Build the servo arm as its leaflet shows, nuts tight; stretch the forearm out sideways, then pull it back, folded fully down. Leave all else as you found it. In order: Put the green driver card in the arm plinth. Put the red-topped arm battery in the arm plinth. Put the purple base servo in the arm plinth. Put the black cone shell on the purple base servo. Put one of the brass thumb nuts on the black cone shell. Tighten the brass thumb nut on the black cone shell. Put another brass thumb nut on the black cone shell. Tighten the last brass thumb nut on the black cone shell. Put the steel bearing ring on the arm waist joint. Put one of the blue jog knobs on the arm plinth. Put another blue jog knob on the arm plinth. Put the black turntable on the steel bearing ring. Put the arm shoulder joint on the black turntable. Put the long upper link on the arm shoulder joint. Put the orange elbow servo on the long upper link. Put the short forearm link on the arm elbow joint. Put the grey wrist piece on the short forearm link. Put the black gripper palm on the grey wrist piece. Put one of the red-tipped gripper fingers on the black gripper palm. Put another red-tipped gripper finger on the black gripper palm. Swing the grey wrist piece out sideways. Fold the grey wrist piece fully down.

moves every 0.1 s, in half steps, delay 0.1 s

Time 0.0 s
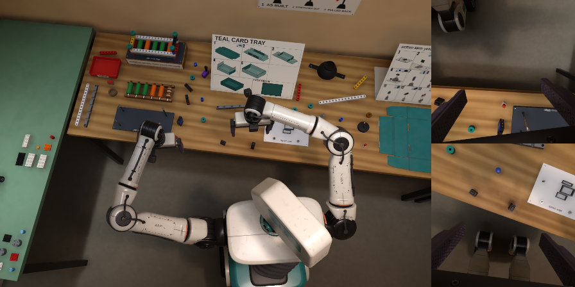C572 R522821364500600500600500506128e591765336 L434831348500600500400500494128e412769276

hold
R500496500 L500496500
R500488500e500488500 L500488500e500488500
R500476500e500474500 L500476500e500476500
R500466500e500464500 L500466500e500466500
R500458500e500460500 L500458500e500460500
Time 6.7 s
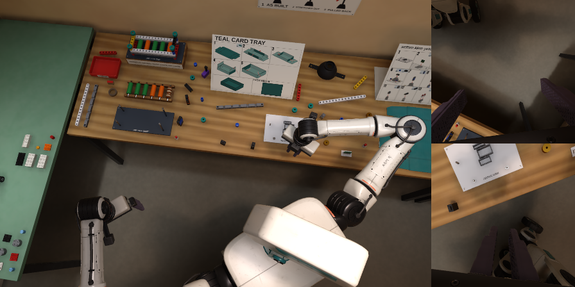C572 R571832345499600500574501432020e646755333 L409786277500600500413500451128e420724202

R606564520500542497500
R608564521502542497500
R608564521502542497500
R608566521500542497500
R608566521500542497500e528510431
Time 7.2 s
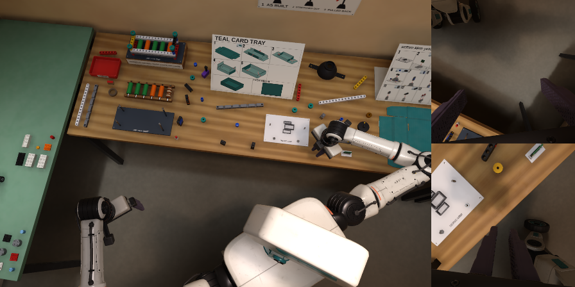C572 R601850350499600499540500408020e662770308 L409786277500600500413500451128e420724202

R608564521501542498500e519500442
R608564521501542498500e516506447
R605564522501540498500e510506463
R599562520501540498500e506492482
R593556515501538498500e502480501
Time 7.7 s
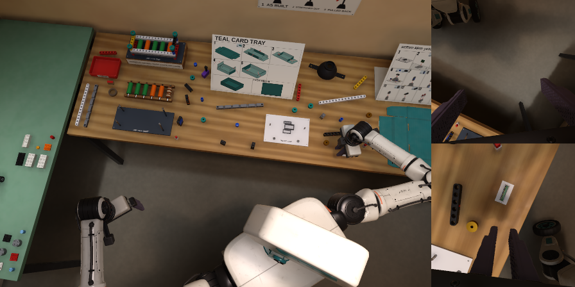C572 R630868355499600499501499400020e665770296 L409786277500600500413500451128e420723202

R572542513501528498500e500482507
R545526510501516498500e499492509
R521512505501508498500
hold
hold
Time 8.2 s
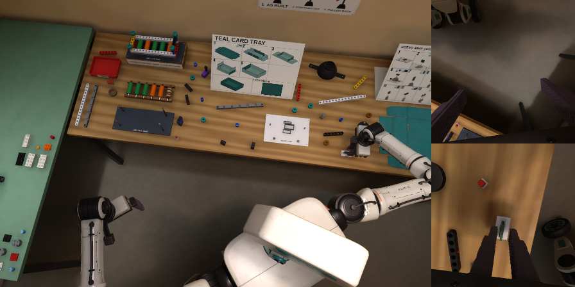C572 R641875357500600500486500401020e665768298 L409786277500600500413500451128e420724203

hold
R497504500
R496512502e497492515
R498520503502500501500e494486525
R498524503e493484527
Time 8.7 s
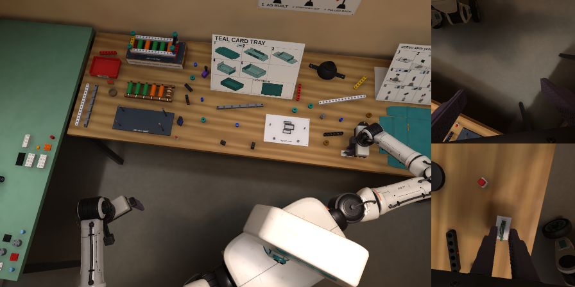C572 R641876357500600500486500401020e665767299 L409786277500600500413500451128e420723203

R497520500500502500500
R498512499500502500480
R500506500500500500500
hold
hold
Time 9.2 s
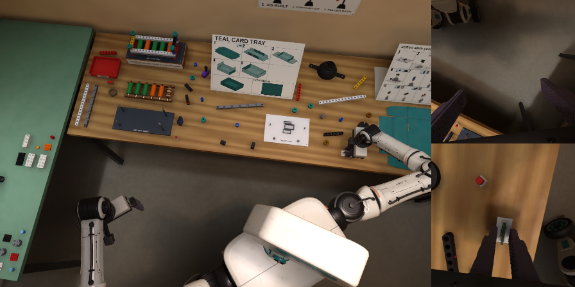C572 R641880358500600500485500401010e664765304 L409786277500600500413500451128e420723203

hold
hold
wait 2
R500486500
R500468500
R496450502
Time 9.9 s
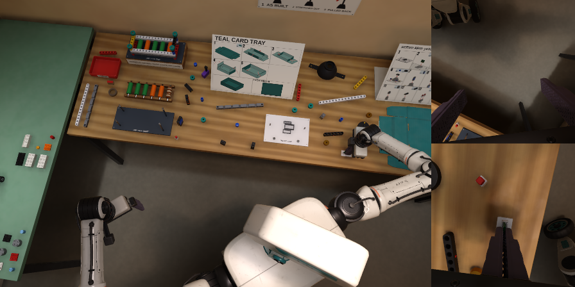C572 R641879358500600500485500401003e664765303 L409786277500600500413500451128e420723203

R486438505
R463448520
R439468537
R417486551
R403496556
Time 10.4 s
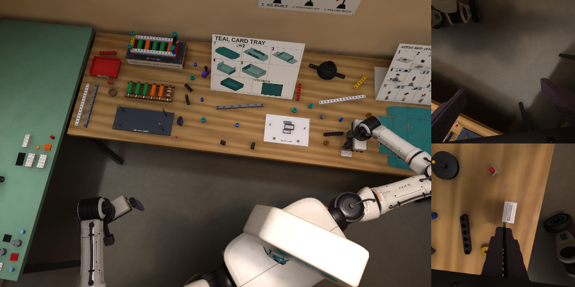C572 R631866364500600500485500401003e662764308 L409786277500600500413500451128e420723203

R398500559
R398502559
R399502561
R399500561
R399500561e425500577
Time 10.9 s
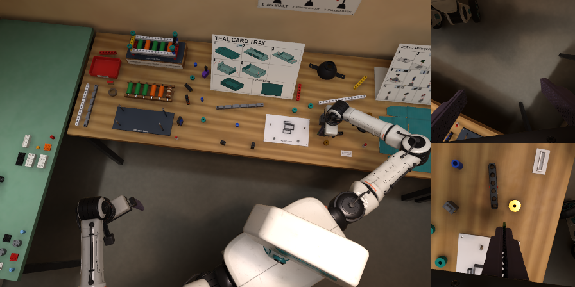C572 R602866381500600500485500401003e646766333 L409786277500600500413500451128e420723203

R399502561e416496572
R405504557
R412512550
R436528538
R462542525
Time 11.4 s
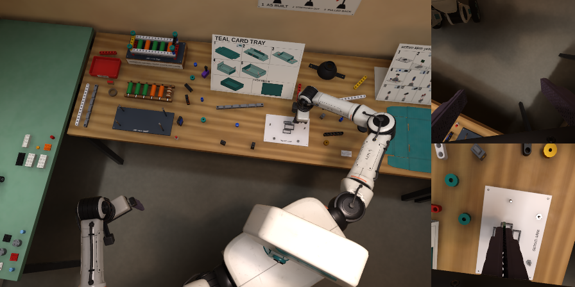C572 R579867395500600499485499401003e627767348 L409786277500600500413500451128e420724203

R485540511503500502500
R496530502
R500516500
hold
hold
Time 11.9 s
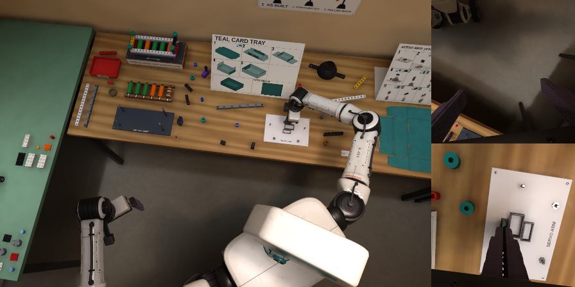C572 R573876398500600501485501401003e619772351 L409786277500600500413500451128e420724203

R502504501
R502508501
R500510500
R500510500
R500510500
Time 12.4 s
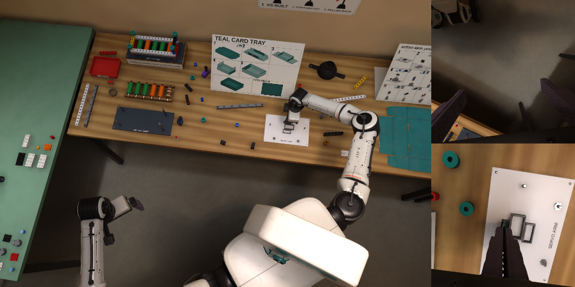C572 R573878399499600501485501401003e619772351 L409786277500600500413500451128e420724203

R500510500
R500508500
R500510500
hold
hold
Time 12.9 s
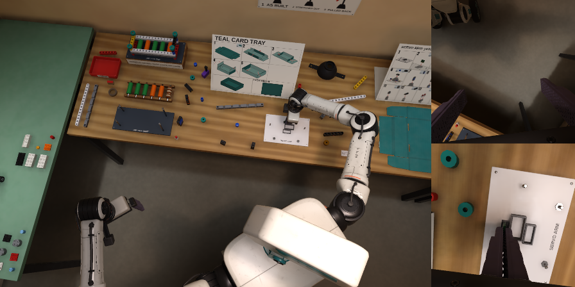C572 R573879399500600501485501401003e618773351 L409786276500600500413500451128e420724203

R500506500
R500502500
R500494500
R500486500
R500482500
R500488500
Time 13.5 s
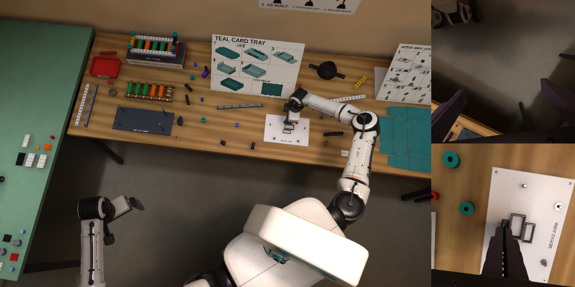C572 R573877399499600501485501401003e619773351 L409786277500600500413500451128e420724203

R500496500
hold
hold
R500504500
R501508498
R501510498
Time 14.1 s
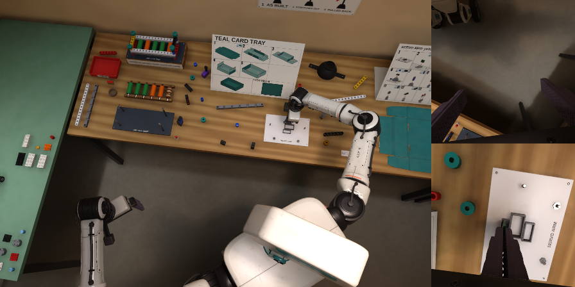C572 R573876399499600501485501401003e619772351 L409786277500600500413500451128e420724203

R500510500
R500510500
R500510500
R500510500
R500508500
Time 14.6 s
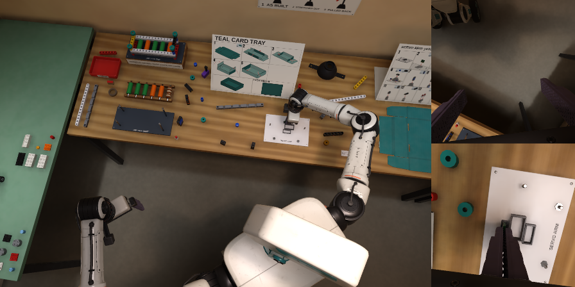C572 R574879398499600501485501401003e619773351 L409786277500600500413500451128e420724203

hold
hold
R500504500500500500500
R500500500500500500513
R500498500
hold
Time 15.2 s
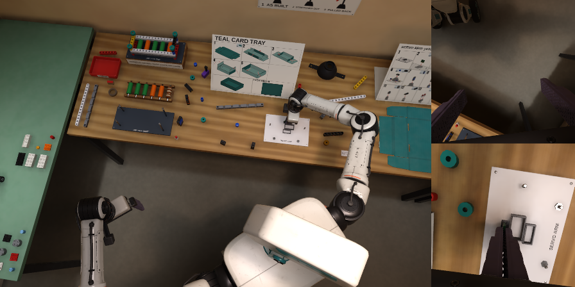C572 R573879398500600501485501401003e618773351 L409786277500600500413500451128e420724202

hold
R500498500 L499500502502500501500
R500484500 L494496518508500503500
R500466500 L489492536516500505500
R500440500 L479484564527500510500
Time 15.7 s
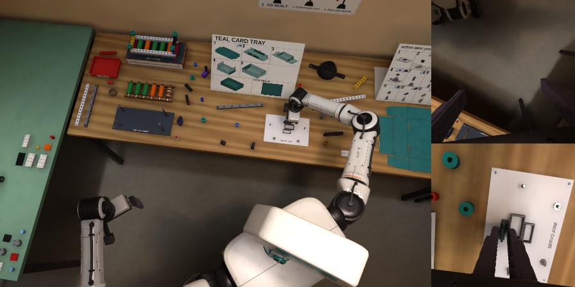C572 R573876398500600501485501401016e619773351 L408785279498600504413501451128e420724202

R500418500 L468478588539500514500
R500406500 L467474597544500514500
R500402500e520460492 L468472595544500514500
R500404500e516462492 L475476573533500512500
R500412500e513470492 L483486547524500508500
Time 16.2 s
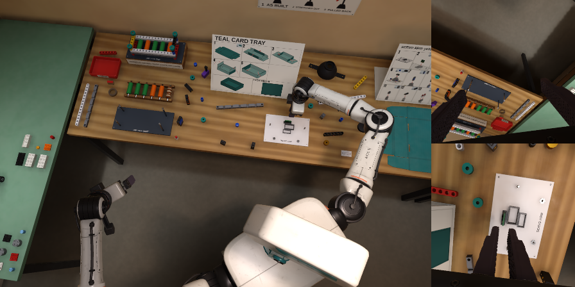C572 R573852399500600501485501401016e626763349 L400779303487591539412508453128e419725203

R501434498e505476496 L492494524
R498456499e501482498 L497496508
R500480500e500494500 L499498502502500501500
hold
hold
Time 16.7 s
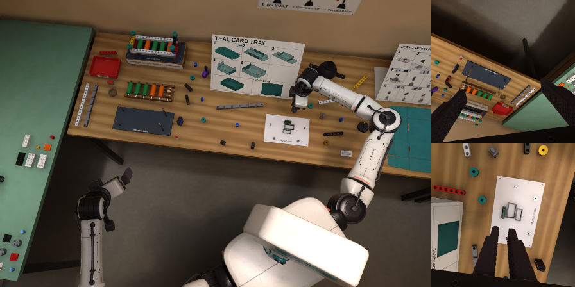C572 R574839398500600501485501401016e628758347 L399777307485588546412509453128e418727202

hold
R507492497
R516480495
R529464491
R534456490
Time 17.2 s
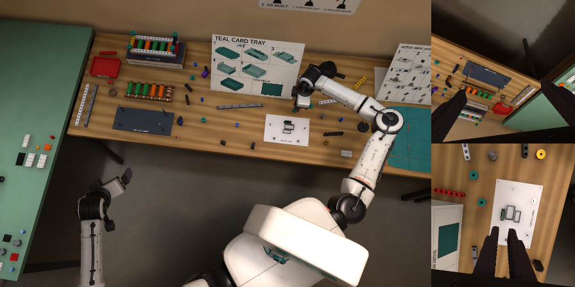C572 R576836397500600501485501401016e629757346 L399777307485588546412509453128e418727202

R531464491498500499500
R522476494
R510488497
hold
hold
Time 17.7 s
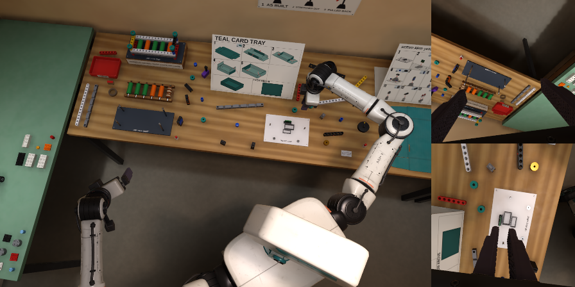C572 R582828396500600500485500401016e635756342 L399777307485588546412510453128e418727202

hold
B502500503
B509500513
B519500528
R496502502 L496504502 B529501542
B537502553
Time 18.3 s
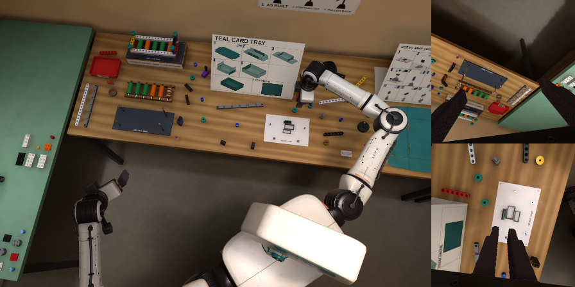C572 R574828400500600500489500401016e629756350 L394777304483587545414509450128e418727201

R496500502 L497502498 B543503561
B546503567
R497500500 B548503570
R498500499 B547503570
B545503567
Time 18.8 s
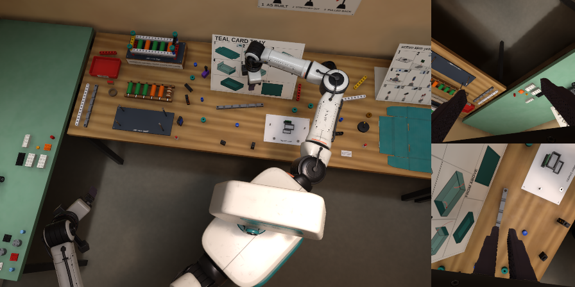C572 R519828423500600500513500401016e585756386 L369777286473588540428510431128e417727191

B541502560
B534502551
B526501539
R506498499 L503498500 B517501526
L503498502 B508500512
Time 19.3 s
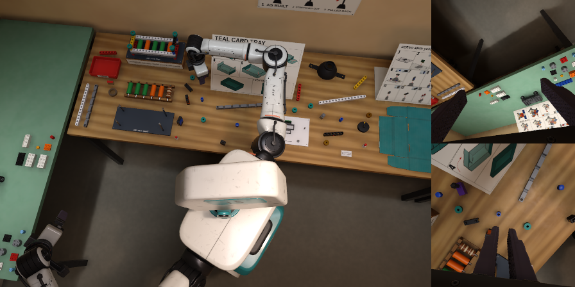C572 R468829430501600500534500406016e540756409 L350778265465588533445510417128e418727182

R504498501 B502500499
B502500489
R502500501 B505500481
B509499474
L498502503 B511499466
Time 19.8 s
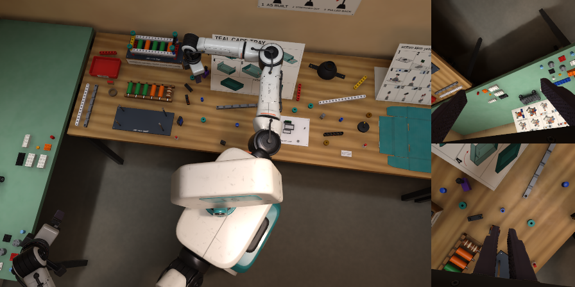C572 R468828432500600501533500406016e539756410 L348777268465588534444510418128e414727185

R502502501 L499500504 B513500458
R503500500500502500500 B515500452
B517499446
L500500503 B519499440
R502502501 B520499434
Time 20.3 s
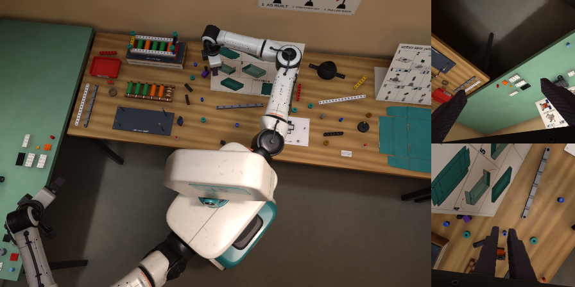C572 R489828441500600501516501401016e556756407 L342777300472588539431510428128e394726207

B521499430
R502500501 L500500500 B522498426
R502500501 B524498423
B524498421
B524498420
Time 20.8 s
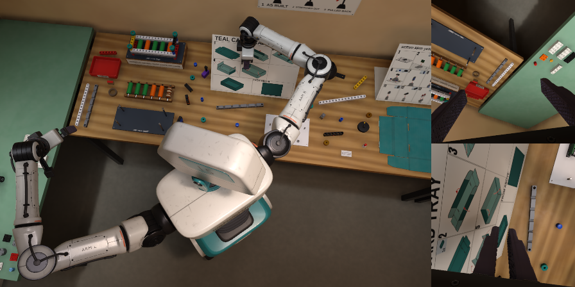C572 R526828448500600500488500401016e581756397 L346777352483588545414509450128e370726249

B524498420
B524498420
B524499421
B524499423
B523499427
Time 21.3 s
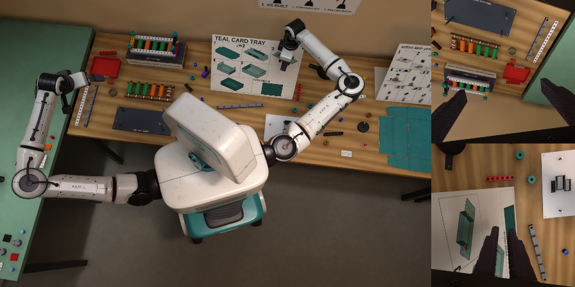C572 R568828443500600500458500409016e605756377 L367777407498588548403509479128e358726301

B521498431
B519498435
B518499439
B517500445
R497500500 B515500452
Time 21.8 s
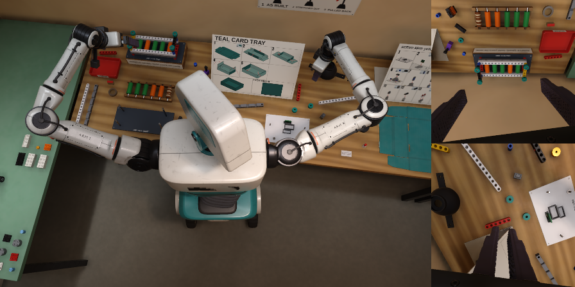C572 R601828428500600500436500423016e619756355 L398777447510588547401509505128e361726347

L498500499 B512499459
B510499467
R500500500 B508500475
L498500499 B506500482
R498498503 L496500499 B503500490
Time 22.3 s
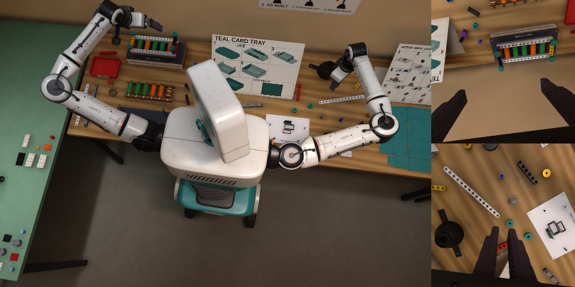C572 R617829417500600500425500434016e624756342 L419777465517588545402509520128e368726371

B500500494
B496500489
B493500477
R502500497 L503500500 B489500464
B485501452
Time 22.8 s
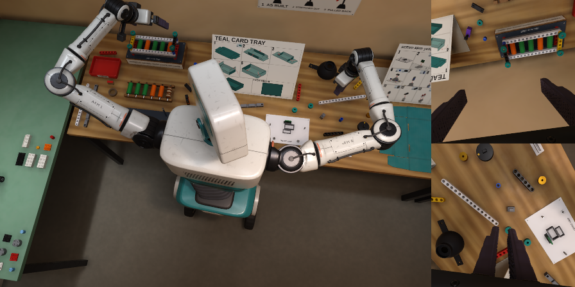C572 R621828410501600500422500438016e625756335 L426777468520588544404510525128e370727377

B483501442
R500498497 L501498498 B481501435
B479501430
R501500498 B478502428
B478502427
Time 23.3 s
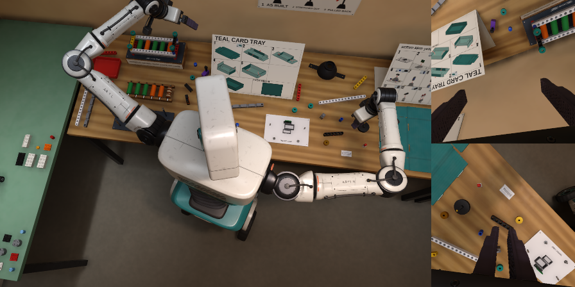C572 R635828367500600500410500457016e621756293 L459777469529588538412509546128e383726393

B479501429
B481501434
R500502500 B483501441
B485501450
R499500502 B488501461
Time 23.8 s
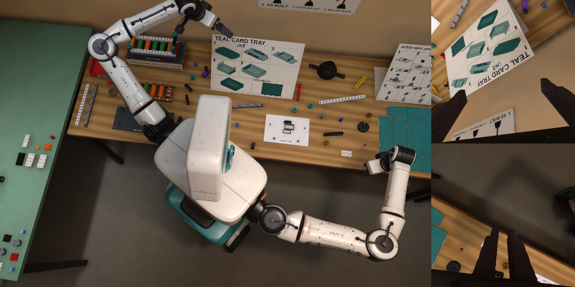C572 R639828316500600500402500482016e606756248 L495777460538588529427509567128e402726407

R500500503 L499500502 B492500473
B496500486
R499500504 L498502503
hold
hold
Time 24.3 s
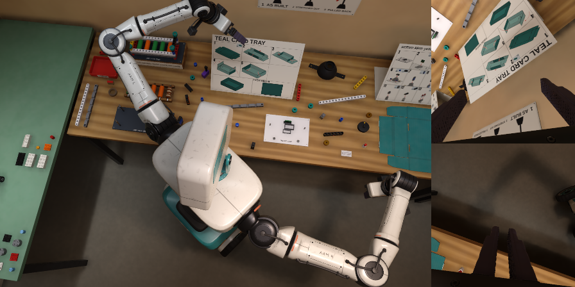C572 R636828300500600500400500491016e598756235 L505777456541588526433509574128e409727410

hold
L501498498
hold
hold
L486508492500502503460
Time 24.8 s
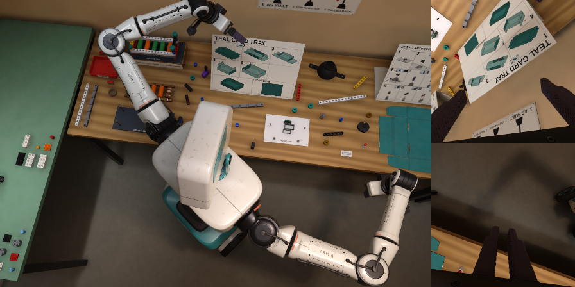C572 R636828300500600500400500491016e598756235 L505777456541588526433509574128e409727410

L466520483501504506460
L437536472502508511460
L415548461501512516500
L407554455500512517460
L405556454499512519460
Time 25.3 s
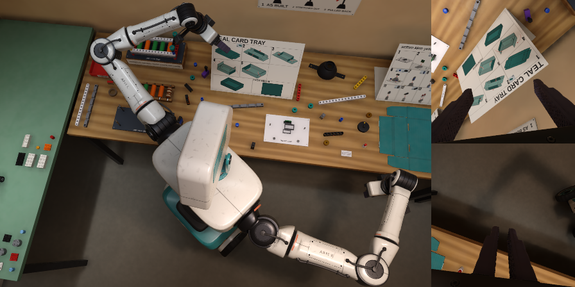C572 R636828300500600500400500491016e598756235 L490786448535590524438503579094e398737409

L410554454499514519460e486670509
Re500500500 L413552457499512519463e503666500
L412550461499512519500e502624480
L414548465499510519500e489580465
L418548470497510518500e470550453
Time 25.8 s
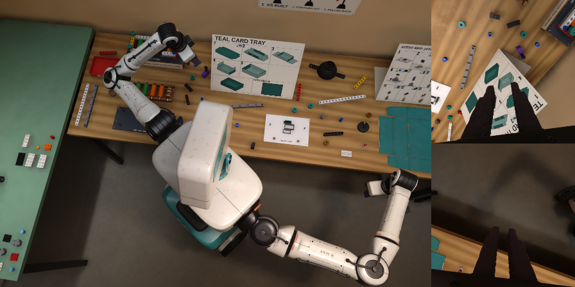C572 R636828300500600500400500491016e598756235 L464801436523595521449493586028e392785406

L411552483496512519500e456526441
L399560496498514520500e453522429
L393566509498514520500e452514423
L392568520496514522500e451492428
L391566525496516522500e458484435
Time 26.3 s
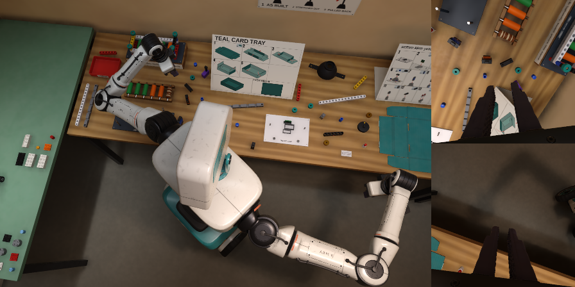C572 R636828300500600500400500491016e598756235 L440816436511598517461489591028e382791390

L390566526496516519500e472498443
L391566528497516518500e482506450
L391568528496516519500e485500459
L390568526496516519500
L390566526496514519500
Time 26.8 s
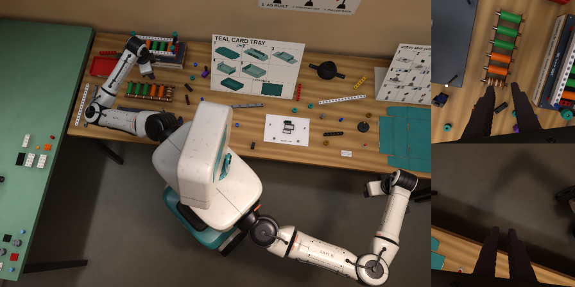C572 R636828300500600500400500491016e598756235 L411835443497599512478487597028e375791375

L390566526496514519500e501512486
L391566528496516519500e505518494
L391566528494516518500e507518500
L390566526494516518500e508514506
L390566526494516518500e512516514
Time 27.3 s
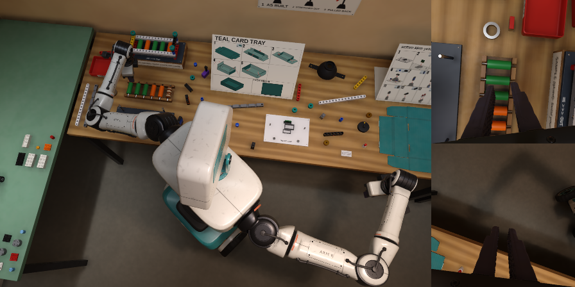C572 R636828300500600500400500491016e598756235 L381853451483598508494491599028e375794372

L391564528493516520500e511508523
L395562525493516517500
L398558525493514517500
L417546519495510514500
L444530516497508510500
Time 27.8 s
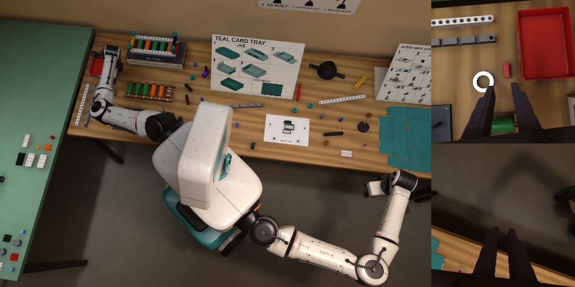C572 R636828300500600500400500491016e598756235 L353871457469595503508499600028e378794380

L469514509
hold
L497500500
hold
hold
L499504502500502500500
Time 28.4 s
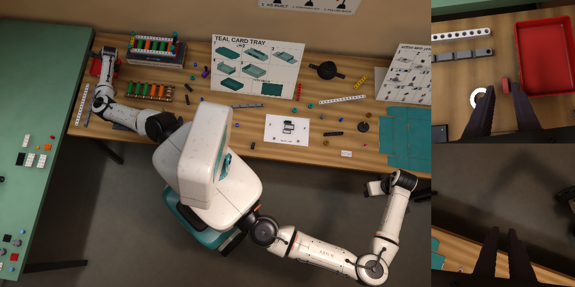C572 R636828300500600500400500491016e598756235 L348874459466594504511500599028e380794384

L498510503
L495520506502502501500
L493530507
L490528503
L493518503500500500472
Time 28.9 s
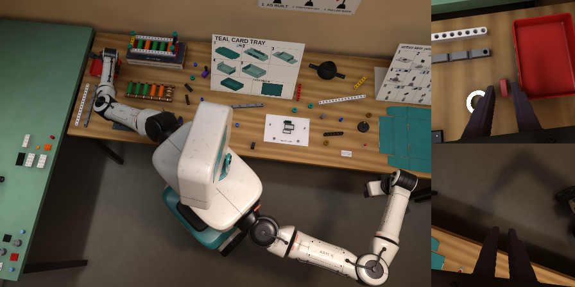C572 R636828300500600500400500491016e598756235 L347878460466594505512500599028e381795385

L496510502
hold
L500500500
hold
hold
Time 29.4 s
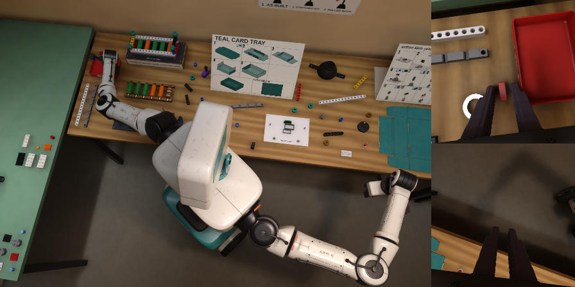C572 R636828300500600500400500491016e598756235 L346881461466594505513500599028e382796386

hold
hold
hold
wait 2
Le507510497
Le511520495
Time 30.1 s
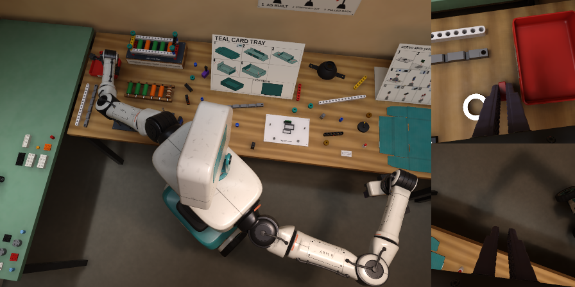C572 R636828300500600500400500491016e598756235 L346881461466594505513500599011e383797386

L500498500e511522495
L500484500e505516494
L501468498499502502500e497502490
L507446497497504500500
L520436492497508498500
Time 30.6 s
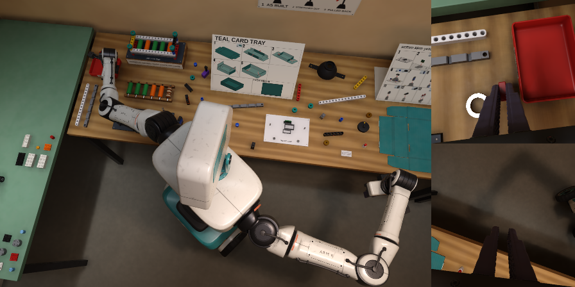C572 R636828300500600500400500491016e598756235 L346875460466594505514500599011e384800385

L551446485492518497500
L578464475489528495500
L601478467486538492500
L615488464483544490500
L621494462483546490500
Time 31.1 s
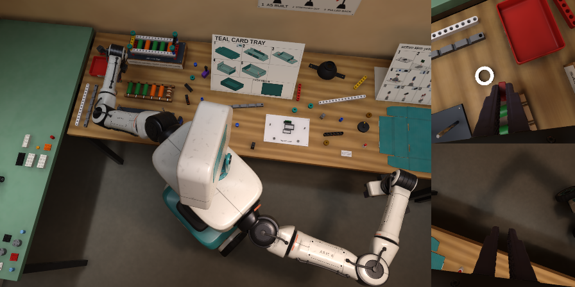C572 R636828300500600500400500491016e598756235 L365864454470595505538507592011e379798376

L623494460484546488500
L621492462484546488500
L621492462485546489500e494488505
L623494460488548489500e495484511
L623494460489548487500
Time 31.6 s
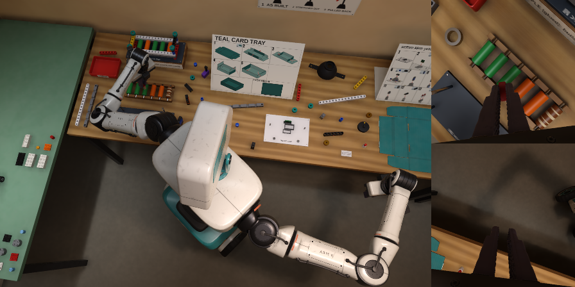C572 R636828300500600500400500491016e598756235 L402861442481598503578513561011e377797375

L621492462489548487500
L621492462489548487500
L623492460491548489500
L624490461492548487500
L623490463492548487500
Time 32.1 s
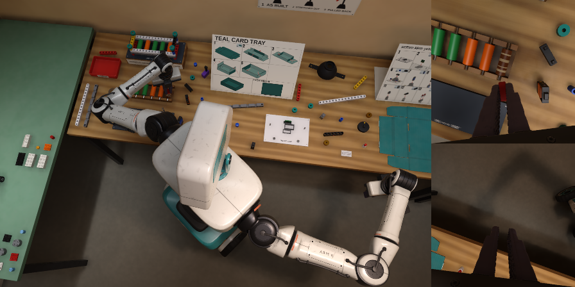C572 R636828300500600500400500491016e598756235 L435858431491600502598508519011e380794385

L621492462494548488500e529480565
L616494463497546488500e538484564
L611496466497542488500e540482564
L600500471497538488500e545486557
L588506474498534489500e544512539
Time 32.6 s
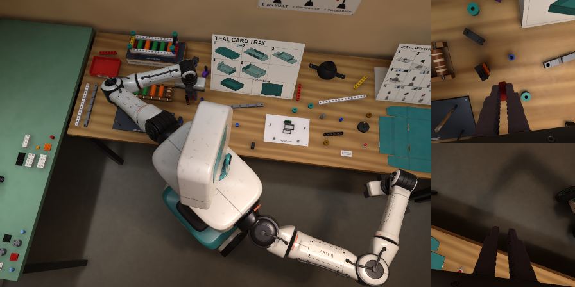C572 R636828300500600500400500491016e598756235 L462857422499600500598501481011e389789400

L583508474498532489500
L595508470498536489500
L611510466501544488500
L620510463504548488500
L621510462505548486500
